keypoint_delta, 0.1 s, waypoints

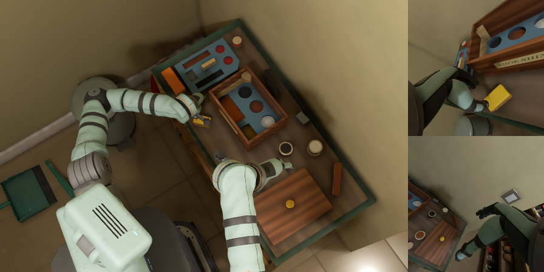R 65 1146 279, 0 100 0, 91 0 42, 81, tips 13 -10 103, 18 89 104, 3 90 105. L -145 1526 606, -4 99 -13, -28 -14 -95, 39, tips 13 -15 104, 18 -67 105, 4 -68 105. Base. Camera 1615, -8 95 32, 100 8 0

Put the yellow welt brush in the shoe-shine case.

R501500500498500500498500500 L506500486499498494502500505t500505500i500497500m500499500
